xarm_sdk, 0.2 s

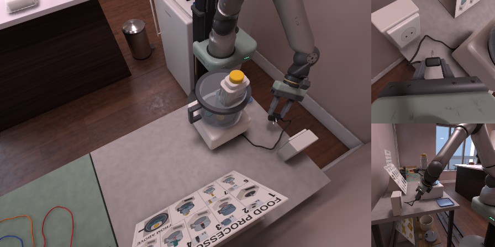R 552 -88 103, 33 -50 -80, -61 -76 22, 39. Base. Camera 736 -564 747, -45 19 -87, 48 88 -6
arm.set_servo_cartesian([552.5, -88.2, 102.5, 164.6, -33.6, -29.9])
arm.set_gripper_position(301)
base.move(0.0, 0.0, 0.0)

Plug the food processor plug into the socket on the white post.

arm.set_servo_cartesian([559.2, -84.6, 100.8, 152.3, -35.3, -13.2])
arm.set_gripper_position(224)
